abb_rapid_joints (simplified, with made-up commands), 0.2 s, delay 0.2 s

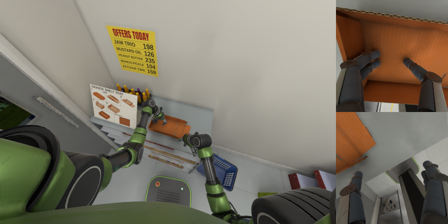R joints -19 -15 120 22 -74 143, 382 -81 63, -2 -4 -100, -56 -82 4, 126, tips 0 -76 145, 12 74 147, -12 74 147. L joints 1 18 74 40 -98 85, 567 159 18, 0 1 -100, -14 -99 -1, 50, tips 0 34 145, 12 -34 146, -12 -33 146. Torso joints 726. Base. Camera 100 12 862, 57 9 -81, 16 -99 0
T_ROB_R: MoveAbsJ [-18.5,-14.8,119.8,22.3,-74.5,142.7], v10, fine, tool0;
T_ROB_R: g_MoveTo 126.1;
T_ROB_R: Set_thumb [0.0,-76.1,145.4];
T_ROB_R: Set_index [11.5,74.5,146.8];
T_ROB_R: Set_middle [-11.5,74.0,146.9];
T_ROB_L: MoveAbsJ [0.8,18.3,74.1,39.5,-97.5,84.5], v10, fine, tool0;
T_ROB_L: g_MoveTo 49.8;
T_ROB_L: Set_thumb [0.0,33.6,145.3];
T_ROB_L: Set_index [11.5,-33.6,146.5];
T_ROB_L: Set_middle [-11.5,-33.0,146.5];
Set_torso [726.5];
Set_base [0.0,0.0,0.0];

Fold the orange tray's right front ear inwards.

T_ROB_R: MoveAbsJ [-16.1,-12.5,111.5,24.8,-69.8,137.9], v200, fine, tool0;
T_ROB_R: Set_thumb [0.0,-75.7,145.4];
T_ROB_R: Set_index [11.5,74.4,146.5];
T_ROB_R: Set_middle [-11.5,73.9,147.4];
T_ROB_L: MoveAbsJ [0.5,18.3,72.5,38.4,-96.1,83.9], v40, fine, tool0;
T_ROB_L: g_MoveTo 56.7;
T_ROB_L: Set_thumb [0.0,39.3,147.1];
T_ROB_L: Set_index [11.5,-34.8,146.8];
T_ROB_L: Set_middle [-11.5,-34.4,146.9];
Set_torso [725.6];
